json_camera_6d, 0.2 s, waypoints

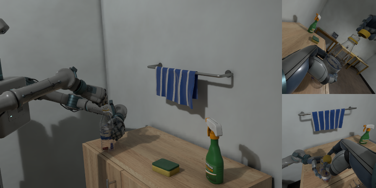R -181 38 1384, 9 58 81, 100 -3 -8, 6, tips 15 31 121, 16 72 123, 7 33 70, -8 29 65, -17 31 56. L -159 177 1450, -62 41 -67, -76 -9 65, 56, tips 17 -15 122, 21 -88 123, 4 -83 123, -12 -84 120, -28 -84 106. Camera 561, -5 -98 -21
{"right": {"position": [-0.181, 0.038, 1.384], "rotation": [0.025, -0.812, 0.584, 0.996, -0.030, -0.084], "gripper": 0.006, "thumb": [0.015, 0.031, 0.121], "index": [0.016, 0.072, 0.123], "middle": [0.007, 0.033, 0.070], "ring": [-0.008, 0.029, 0.065], "little": [-0.017, 0.031, 0.056]}, "left": {"position": [-0.159, 0.177, 1.450], "rotation": [-0.209, -0.906, -0.369, -0.755, -0.090, 0.649], "gripper": 0.056, "thumb": [0.017, -0.015, 0.122], "index": [0.021, -0.088, 0.123], "middle": [0.004, -0.083, 0.123], "ring": [-0.012, -0.084, 0.120], "little": [-0.028, -0.084, 0.106]}}

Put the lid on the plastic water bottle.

{"right": {"position": [-0.170, 0.037, 1.405], "rotation": [0.027, -0.806, 0.591, 0.996, -0.029, -0.084], "gripper": 0.000, "thumb": [0.017, 0.044, 0.116], "index": [0.018, 0.057, 0.121], "middle": [0.007, 0.032, 0.070], "ring": [-0.008, 0.029, 0.064], "little": [-0.017, 0.031, 0.057]}, "left": {"position": [-0.158, 0.177, 1.451], "rotation": [-0.208, -0.906, -0.369, -0.755, -0.091, 0.649], "gripper": 0.040, "thumb": [0.016, -0.041, 0.115], "index": [0.021, -0.082, 0.124], "middle": [0.005, -0.064, 0.119], "ring": [-0.012, -0.083, 0.120], "little": [-0.028, -0.084, 0.106]}}
